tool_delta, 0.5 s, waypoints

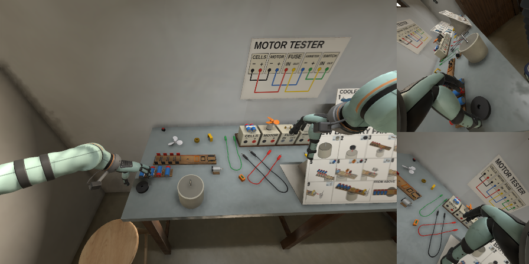R 286 280 291, 0 100 0, 7 0 100, 81, tips 13 -10 103, 18 89 104, 3 90 105. L -244 507 319, 0 100 -1, -90 0 -43, 68, tips 13 1 104, 18 -80 105, 3 -80 105. Base. Camera 1397, -1 64 77, 100 1 0

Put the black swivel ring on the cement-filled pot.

R500500500t500500500i500500500m500500500 L498499546500500500501t500500500i500500500m500501500
